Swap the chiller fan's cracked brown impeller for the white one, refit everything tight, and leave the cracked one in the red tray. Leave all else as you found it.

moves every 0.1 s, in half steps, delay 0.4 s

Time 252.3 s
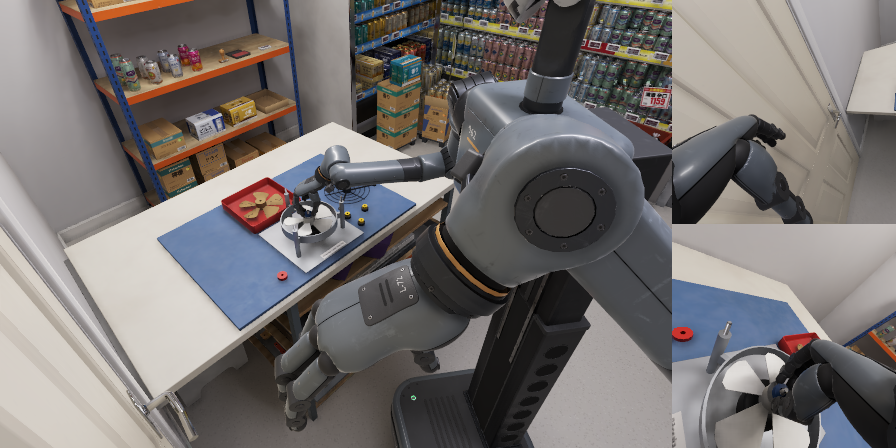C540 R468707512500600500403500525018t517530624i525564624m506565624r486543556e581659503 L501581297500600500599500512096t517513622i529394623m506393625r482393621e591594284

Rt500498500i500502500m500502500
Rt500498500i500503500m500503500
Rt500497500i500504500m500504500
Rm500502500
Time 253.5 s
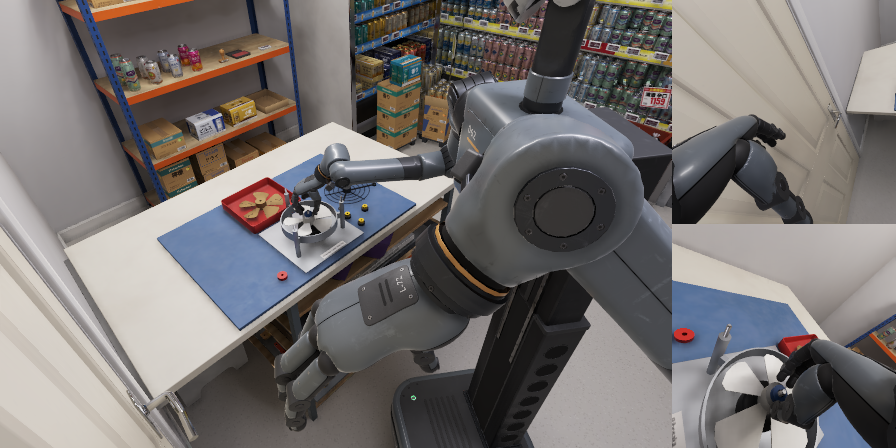C540 R468704512500600500403500523029t516524624i526569624m506569624r486542557e581659504 L501581297500600500599500512096t517513622i529394623m506393625r482393621e591594284

R461460404500504500500t500497500r500499503
R456482392502504499500
R453498389502504499500r500500501
R455516391500506500500
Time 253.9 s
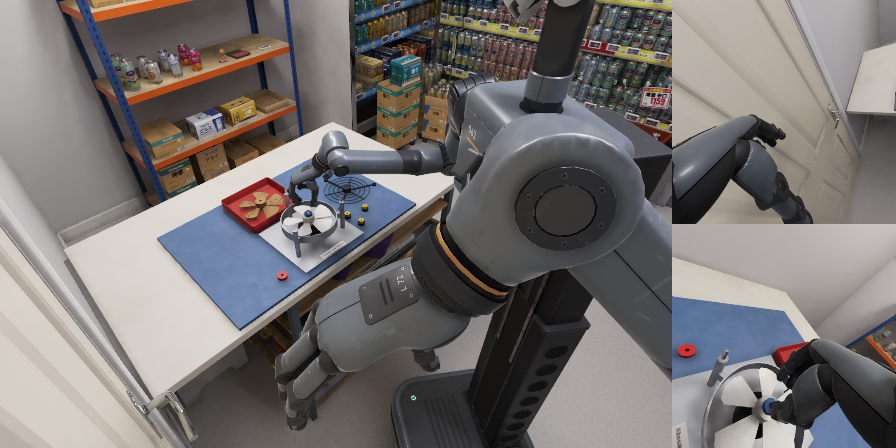C540 R467691508500600500403500524030t517524624i526570624m506570624r487541563e578658505 L501581297500600500599500512096t517513622i529394623m506393625r482393621e591594284

R457534397498506501500
R465562414498504501500
R472584432500504500500
R480596456e489506472
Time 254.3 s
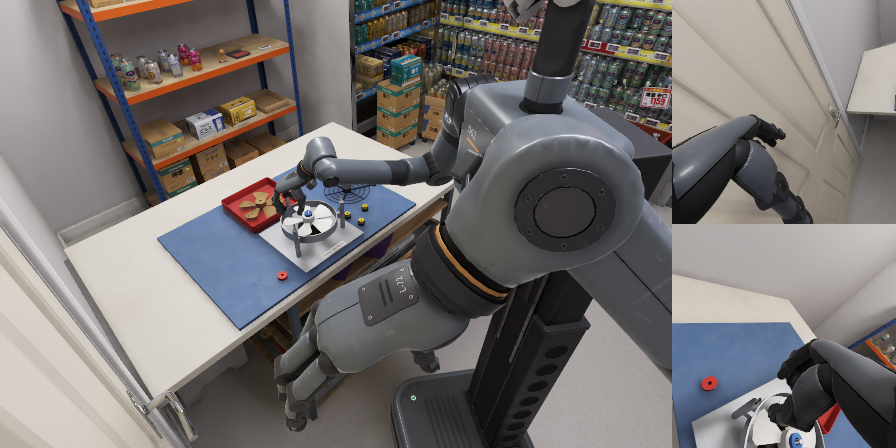C540 R457686486500600500404500527036t517520624i526573624m506573624r487540566e564662498 L501581296500600500599500512096t517513622i529394623m506393625r482393621e591594284

R489596478498502501500e498504486
R496584495498502501500
R501566502
R503546503
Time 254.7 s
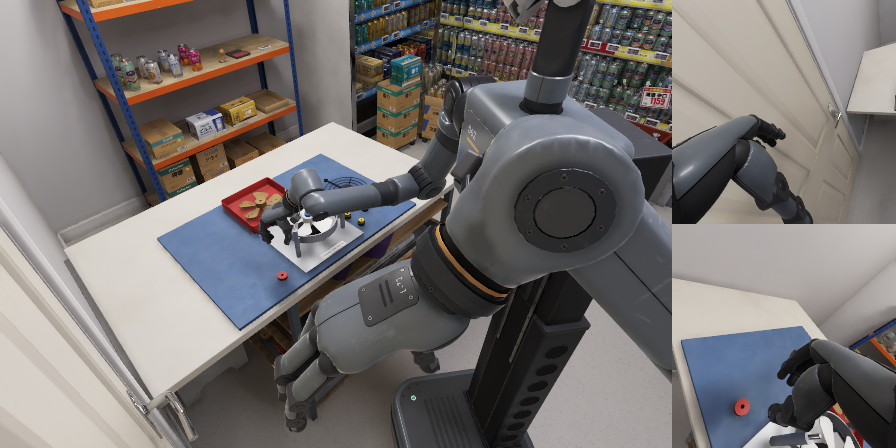C540 R448699466500600500405500531036t517520624i526573624m506573624r487540567e555665487 L501581296500600500599500512096t517513622i529394623m506393625r482393621e591594284

R501528502
R501512502498502501500
hold
hold
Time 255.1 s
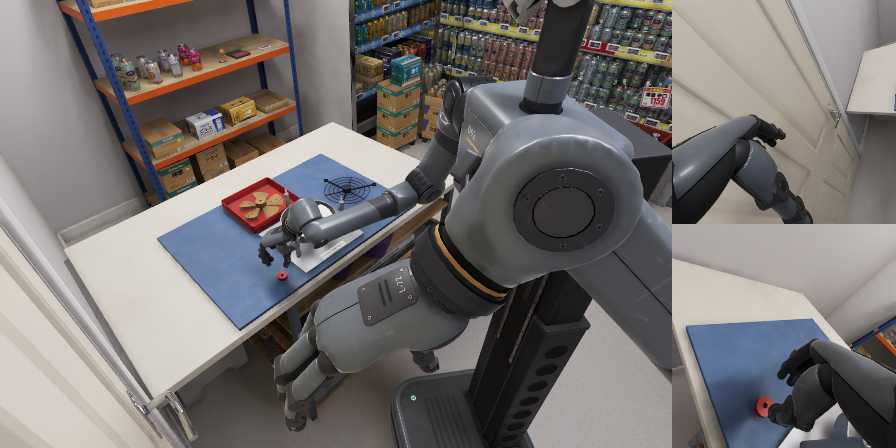C540 R446716463500600500405500532036t517520624i526573624m506573624r487540567e555666484 L501581297500600500599500512096t517513622i529394623m506393625r482393621e591594284

hold
hold
hold
hold
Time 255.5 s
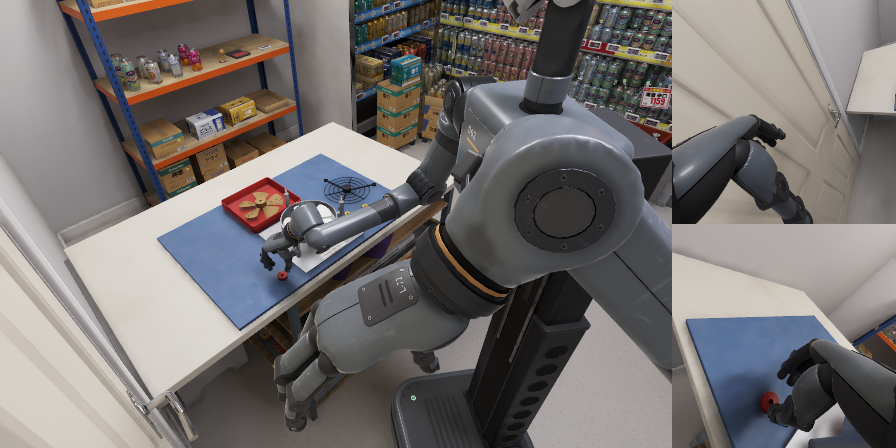C540 R447720463500600499405500532036t517520624i526573624m506573624r487540567e555666483 L501581297500600500599500512096t517513622i529394623m506393625r482393621e591594284

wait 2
R500512500
R503524500
R503534500
R503540500t500503500i500498500m500498500
R501532502t500506500i500496500m500496500
R500520500i500496500m500496500
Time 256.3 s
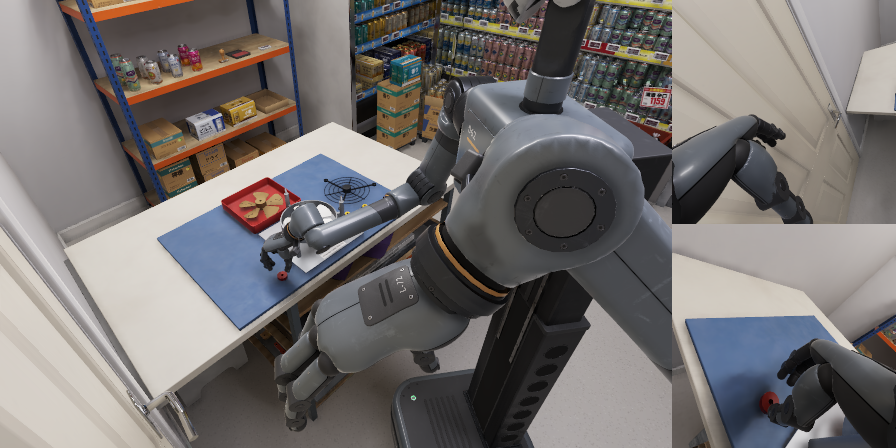C540 R447721463500600499405500532036t517520624i526573624m506573624r487540567e555666483 L501581297500600500599500512096t517513622i529394623m506393625r482393621e591594284

Rt500505500i500496500m500496500
Rt500504500i500496500m500496500
R501500502t500499500i500496500m500501500
Ri500498500
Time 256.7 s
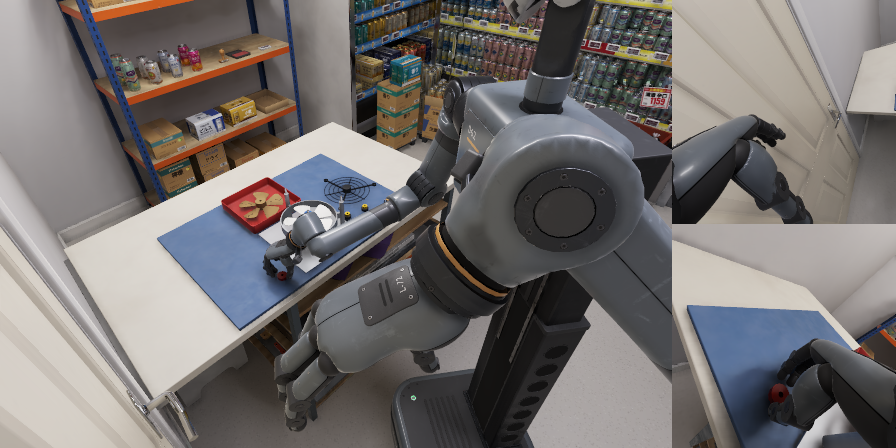C540 R447728463500600499405500532032t517523624i526571624m506571624r487540567e555666482 L501581297500600500599500512096t517513622i529394623m506393625r482393621e591594284

Rt500507498m500497499
Rt501514497i500497499m500494499r500500497
R500498500t501509498i500498499m500496499
R500488500t501508498i500497499m500496499r500500497
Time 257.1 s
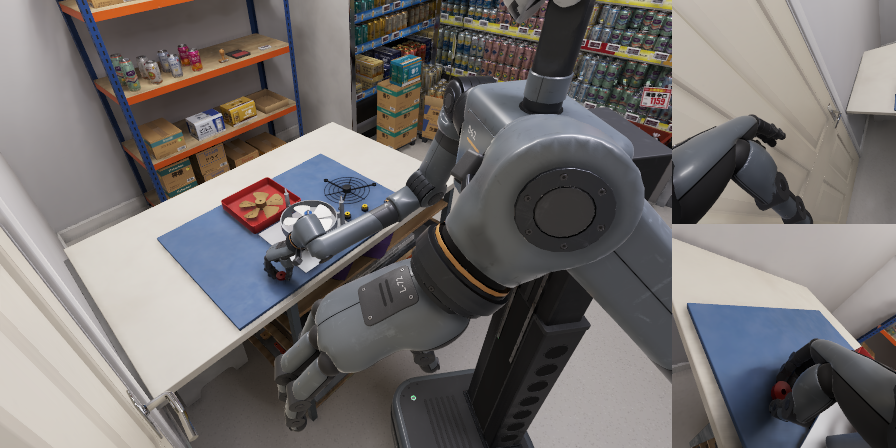C540 R447729463500600499405500532025t517526624i525567625m506569625r487540567e555666482 L501581297500600500599500512096t517513622i529394623m506393625r482393621e591594284

R500476500500498500500t501509498i500495499m500494498r500500497
R500464500500484500500t501510498r500500497
R503452500502468499500r500500497
R503432500502446499500r500500497e497476572
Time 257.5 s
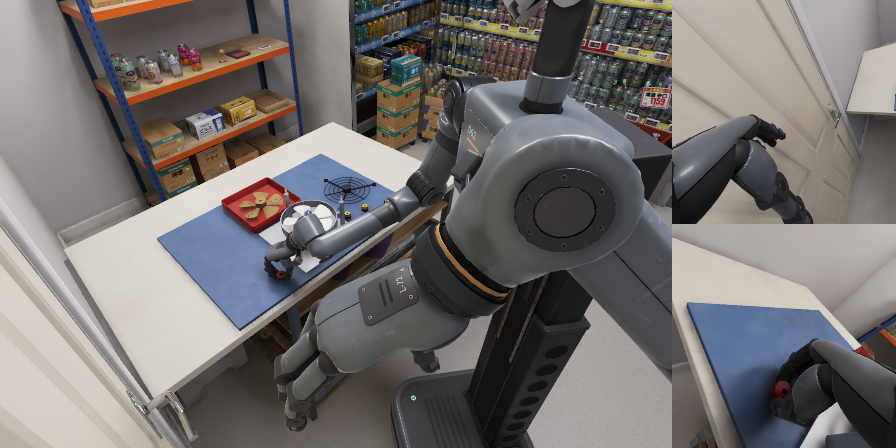C540 R447729463500600499405500532023t517528623i525567624m506569625r487540564e555666482 L501581297500600500599500512096t517513622i529394623m506393625r482393621e591594284

R503412500500428500500t501511497m500494498e486458597
R504396502500412500500t501512497i500494499m500493498r500501498
R507388505499404498500t501514496i499493498m500492497r500501498
R511396519499402498500
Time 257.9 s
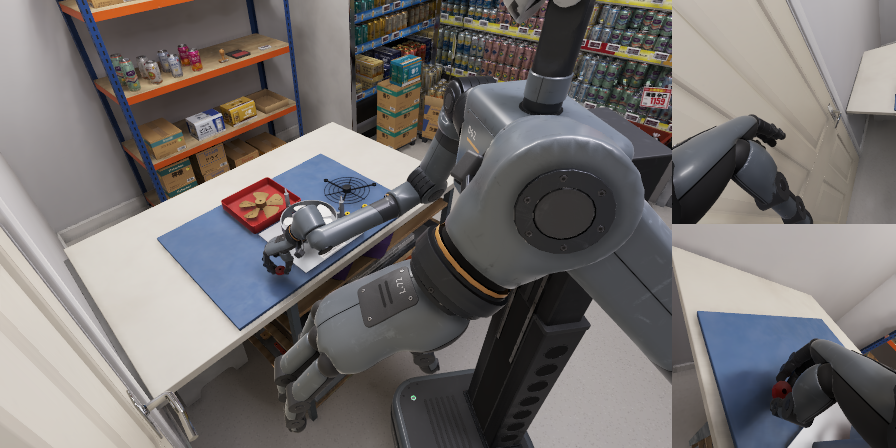C540 R447722463500600500402500521023t517528623i525566624m506568624r487540561e556665486 L501582296500600500599500512096t517513622i529394623m506393625r482393621e591594284

R517412538499400498500r500501499e459406584
R522438558499400498500e465420557
R525462571499402498500e468440533
R532480589499402498500
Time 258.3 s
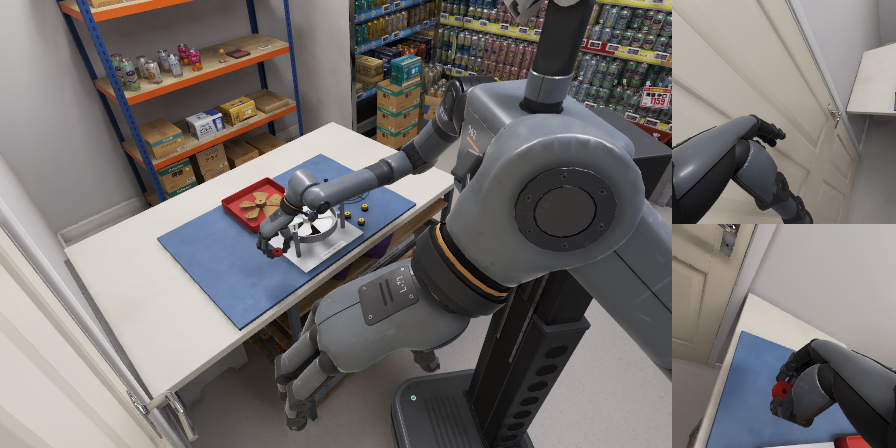C540 R448701464499600501408500461022t517528623i525566625m506568624r487541558e552653509 L501581297500600500599500512096t517513622i529394623m506393625r482393621e591594284

R537490603499402498500
R540496609499402498500
R540498609499402498500
R532500589499406498500
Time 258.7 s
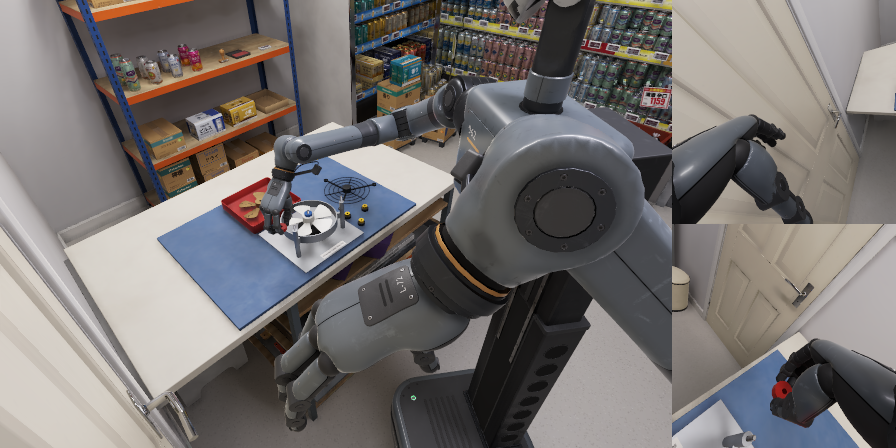C540 R452687475499600501458501409022t517528623i525566624m506568624r487542557e545636522 L501581297500600500599500512096t517513622i529394623m506393625r482393621e591594284

R524502570500410497500e456472486
R519516555502426496500e462466490
R519530549503444497500e473470497
R513536533502464499500e485488495
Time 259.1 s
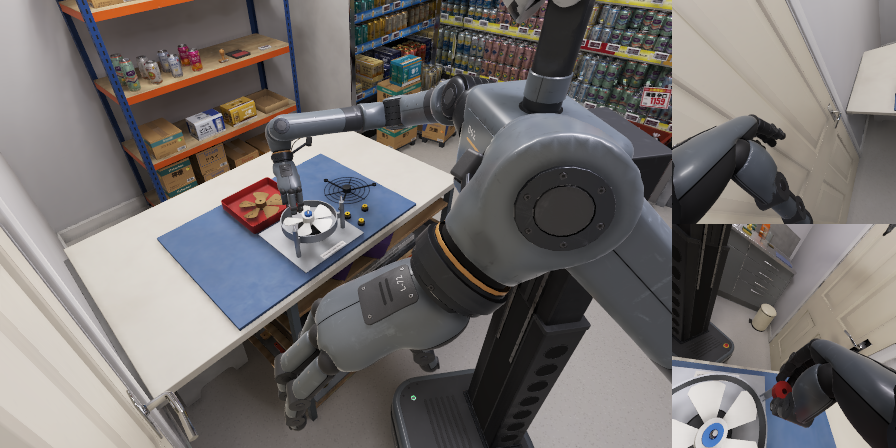C540 R462686496498600500529500404022t517528623i525566624m506568624r487542557e538629524 L501581297500600500599500512096t517513622i529394623m506393625r482393621e591594284

R506532516500478500500
R501520504500488500500
hold
R500500500503500500500
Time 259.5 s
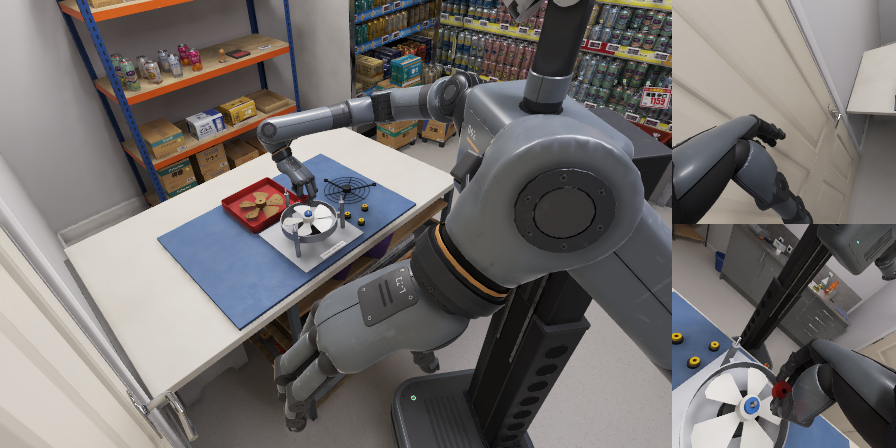C540 R466689507500600499573500432022t517528623i525566624m506568624r487542557e531623522 L501581296500600500599500512096t517513622i529394623m506393625r482393621e591594284

hold
hold
hold
hold
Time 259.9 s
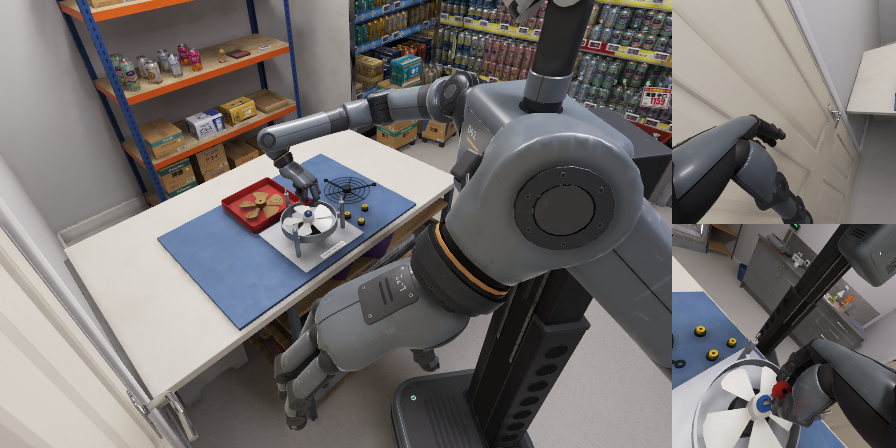C540 R468694511500600499583500444022t517528623i525566624m506568624r487542557e529623521 L501581297500600500599500512096t517513622i529394623m506393625r482393621e591594284

R498504501
R498508501
R498510501
R500510503
R500510503
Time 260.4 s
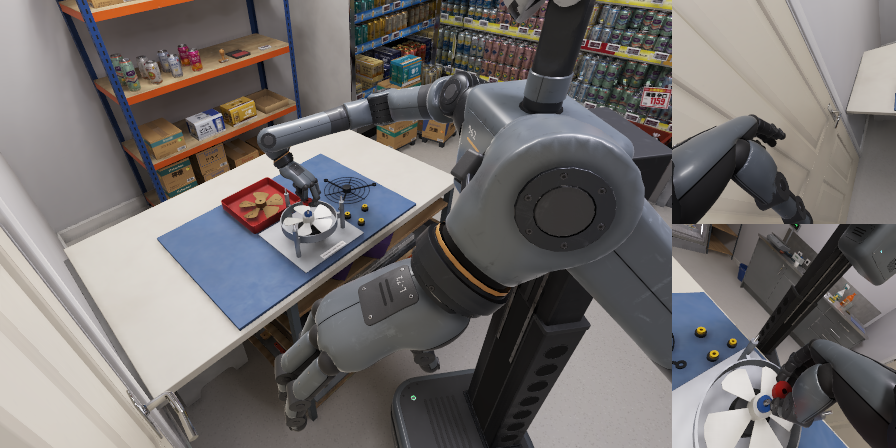C540 R468694511500600500583500444022t517528623i525566624m506568624r487542557e529623521 L501581297500600500599500512096t517513622i529394623m506393625r482393621e591594284

R500510503
R498510501
R498510501
R500510500
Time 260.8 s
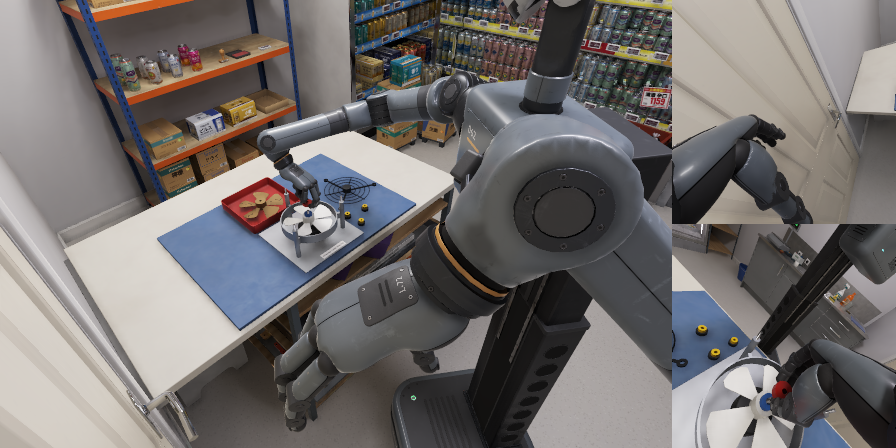C540 R467696511500600500582500443022t517528623i525566624m506568624r487542557e529624520 L501581297500600500599500512096t517513622i529394623m506393625r482393621e591594284

R500510500
R500510500
R500508500
R500508500
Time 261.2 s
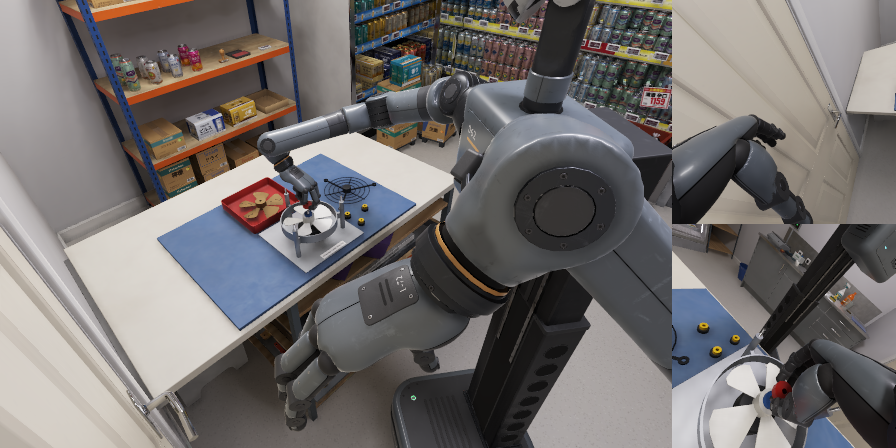C540 R467698511500600500583500443022t517528623i525566624m506568624r487542557e528625519 L501581297500600500599500512096t517513622i529394623m506393625r482393621e591594284

R500510500
R500510500
R500510500
R500510500
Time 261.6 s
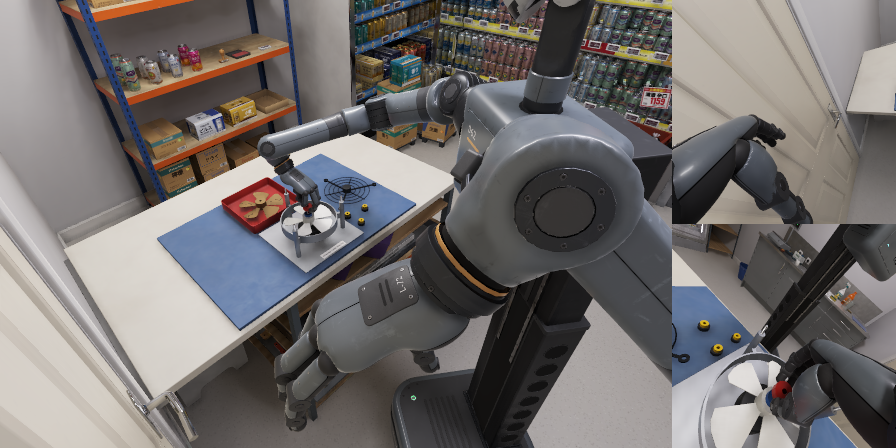C540 R467701512500600500583500444022t517528623i525566624m506568624r487542557e528626518 L501581297500600500599500512096t517513622i529394623m506393625r482393621e591594284

R500510500
hold
R500500500
hold
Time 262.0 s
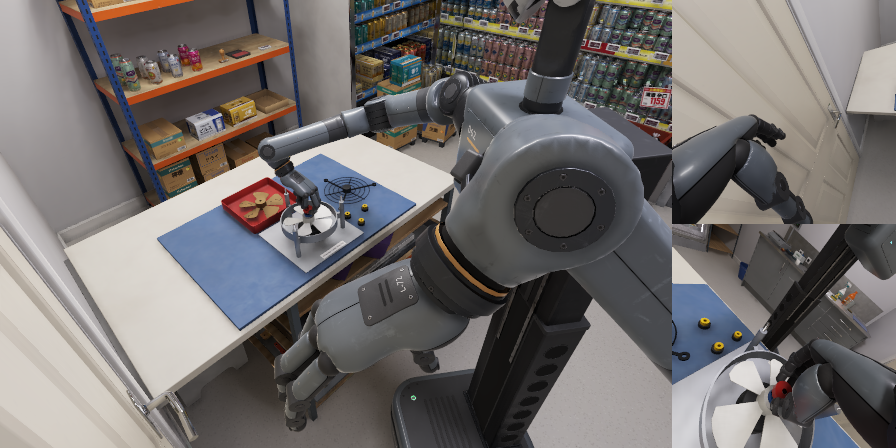C540 R467703511500600500583500444022t517528623i525566624m506568624r487542557e527627517 L501581297500600500599500512096t517513622i529394623m506393625r482393621e591594284

hold
hold
hold
hold
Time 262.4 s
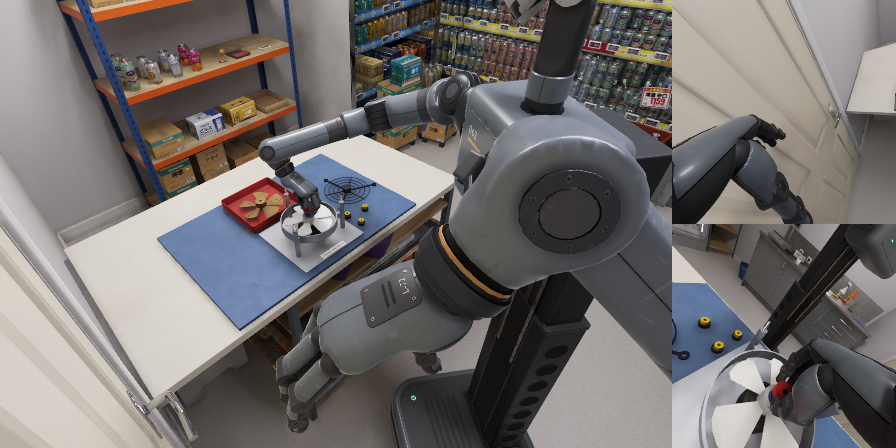C540 R467703511500600500583500444022t517528623i525565624m506568624r487542557e527627517 L502581296499600500599500512096t517513622i529394623m506393625r482393621e591594284

R501500502500524500500
R503500500498552501500
R503502500498576501500
R503502500500594500500
